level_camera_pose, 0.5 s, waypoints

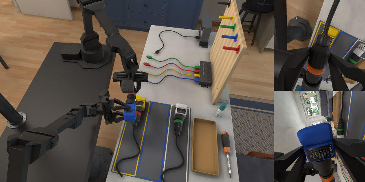R -38 694 450, 100 -4 -5, 4 99 -9, 52. L -25 697 560, 5 100 -9, 100 -6 -7, 37. Camera 847, 0 78 63, 100 0 0
R490673362600496495504599491052 L494674390505600491600494493037

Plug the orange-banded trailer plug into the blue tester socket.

R491673363600496497504599490042 L493674389504599489600495494027
